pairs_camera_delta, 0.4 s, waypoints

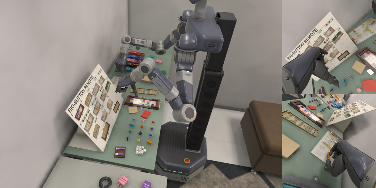R -133 -170 1549, -3 79 61, -25 59 -77, 6, tips 17 32 106, 18 62 108, 7 44 74, -10 41 66, -21 39 59. L -83 -5 1127, -4 78 63, 96 21 -20, 72, tips 15 12 123, 15 -106 124, 6 -44 74, -10 -40 66, -22 -39 60. Base. Camera 915, 3 -77 -63

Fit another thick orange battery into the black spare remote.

R: position x=-91 y=+93 z=-89 rotation rx=-2.3 ry=+3.1 rz=+3.9 grip=+1 thumb thumb_x=+0 thumb_y=+0 thumb_z=+0 index index_x=+0 index_y=+0 index_z=+0 middle middle_x=+0 middle_y=+0 middle_z=-1 ring ring_x=+0 ring_y=-1 ring_z=+0 little little_x=+0 little_y=+0 little_z=+0 | L: position x=+1 y=+0 z=+0 rotation rx=+0.1 ry=+0.0 rz=+0.0 thumb thumb_x=+0 thumb_y=+0 thumb_z=+0 index index_x=+0 index_y=-1 index_z=+0 middle middle_x=+0 middle_y=+0 middle_z=+0 ring ring_x=+0 ring_y=+0 ring_z=+0 little little_x=+0 little_y=+0 little_z=+0 | base forward=+0 left=+0 turn_left=+0.0
